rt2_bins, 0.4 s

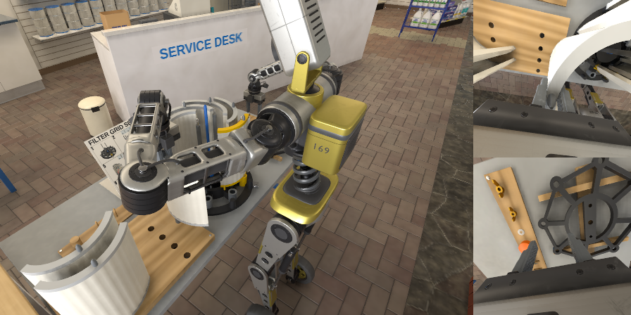R 486 -436 122, 0 0 -100, -100 -1 0, 60. L 335 308 339, 0 0 -100, -5 -100 0, 19. Base. Camera -227 696 887, 46 -62 -63, -81 -59 0

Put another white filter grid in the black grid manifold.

0 128 128 128 128 128 128 116 148 82 131 128 129 80 255 128 128 128
